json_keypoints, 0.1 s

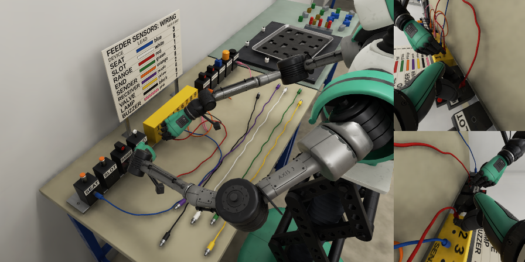R 599 160 63, 70 0 -72, -4 100 -3, 2, tips 15 35 125, 16 60 126, 7 45 63, -10 43 56, -22 42 51. L 598 337 62, 68 11 -73, -1 99 14, 2, tips 16 -35 124, 16 -59 125, 7 -45 63, -10 -43 56, -22 -42 51. Base. Camera 55 764 840, 40 -61 -69, -84 -55 -1
{"right": {"points": [515.1, 159.7, 149.5, 599.0, 148.9, 63.6, 598.2, 171.2, 62.9], "thumb": [15.3, 35.3, 124.6], "index": [15.6, 59.8, 126.0], "middle": [6.9, 45.4, 62.8], "ring": [-10.1, 42.7, 56.1], "little": [-21.8, 41.6, 50.8]}, "left": {"points": [516.6, 323.7, 149.1, 598.0, 347.9, 63.6, 598.2, 325.6, 60.4], "thumb": [15.7, -34.6, 124.0], "index": [15.9, -59.3, 125.1], "middle": [6.6, -44.8, 63.1], "ring": [-10.1, -42.6, 55.8], "little": [-21.7, -41.6, 50.6]}, "base": [0.0, 0.0, 0.000]}

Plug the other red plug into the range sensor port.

{"right": {"points": [519.4, 159.0, 149.1, 603.2, 149.3, 63.2, 602.5, 169.2, 62.6], "thumb": [16.3, 50.3, 119.6], "index": [18.6, 44.8, 121.0], "middle": [6.8, 45.4, 62.8], "ring": [-10.3, 42.9, 56.0], "little": [-21.4, 41.7, 50.8]}, "left": {"points": [521.1, 324.3, 148.7, 602.6, 347.3, 63.1, 602.7, 327.5, 60.2], "thumb": [17.7, -57.5, 115.0], "index": [20.0, -36.3, 116.1], "middle": [6.6, -44.8, 63.2], "ring": [-10.1, -42.6, 56.8], "little": [-21.0, -40.8, 51.4]}, "base": [0.2, 0.0, 0.000]}
